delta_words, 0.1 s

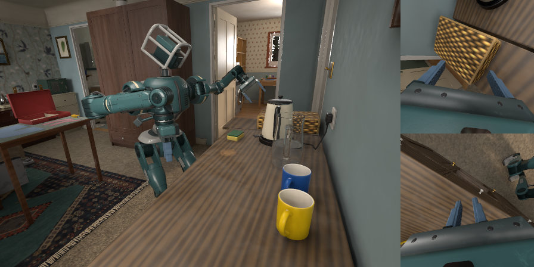R -124 305 662, 1 100 -1, -35 1 94, 25. L 363 214 1352, 61 75 -27, -74 66 16, 98. Base. Camera 413, -1 32 95, 100 4 0

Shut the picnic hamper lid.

done
